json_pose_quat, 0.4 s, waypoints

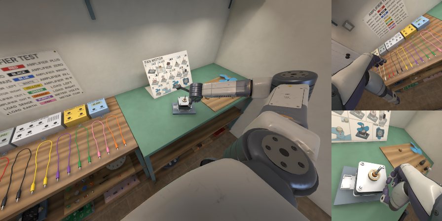R 468 -517 83, 9 3 -100, 47 -89 2, 4, tips 18 33 106, 18 61 108, 6 43 74, -10 40 66, -21 39 60. L 381 401 385, 0 0 -100, -100 0 0, 96, tips 15 12 123, 21 -106 124, 4 -106 125, -13 -107 122, -28 -104 102. Base. Camera 115 -47 613, 55 -40 -73, -59 -81 0
{"right": {"position": [0.468, -0.517, 0.083], "rotation": [0.001, -0.970, -0.240, -0.048], "gripper": 0.004, "thumb": [0.018, 0.033, 0.106], "index": [0.018, 0.061, 0.108], "middle": [0.006, 0.043, 0.074], "ring": [-0.010, 0.040, 0.066], "little": [-0.021, 0.039, 0.060]}, "left": {"position": [0.381, 0.401, 0.385], "rotation": [0.001, 0.707, -0.707, 0.000], "gripper": 0.096, "thumb": [0.015, 0.012, 0.123], "index": [0.021, -0.106, 0.124], "middle": [0.004, -0.106, 0.125], "ring": [-0.013, -0.107, 0.122], "little": [-0.028, -0.104, 0.102]}, "base": [0.000, 0.000, 0.000]}

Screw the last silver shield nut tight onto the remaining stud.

{"right": {"position": [0.469, -0.516, 0.082], "rotation": [-0.019, -0.823, -0.566, -0.047], "middle": [0.006, 0.043, 0.075]}, "left": {"position": [0.380, 0.400, 0.386], "rotation": [0.000, 0.707, -0.707, 0.000]}}
